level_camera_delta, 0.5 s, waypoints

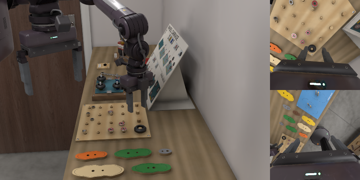R -187 260 660, 0 100 0, -77 0 -64, 110. L -3 489 996, 0 100 1, 78 0 63, 50. Base. Camera 571, -1 39 92, 100 2 0

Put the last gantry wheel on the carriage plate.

R500500500 L510542467500500499500 B500500500
